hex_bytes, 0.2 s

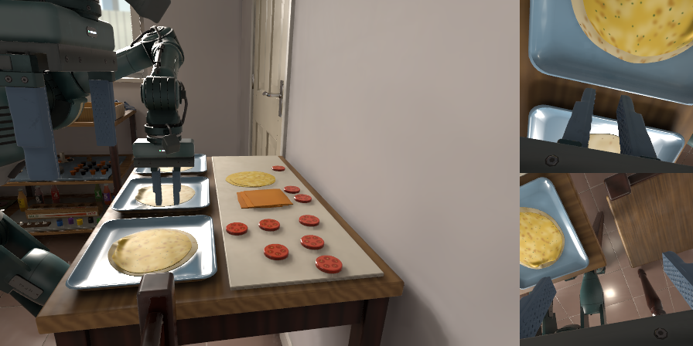R -176 78 302, -1 100 0, 5 0 -100, 110. L -180 253 590, 0 100 -1, -98 -1 -19, 24. Base. Camera 310, 1 31 95, 100 -3 0

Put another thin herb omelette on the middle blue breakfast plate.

8008008008008008000006186B27F3800800800C8A800800800
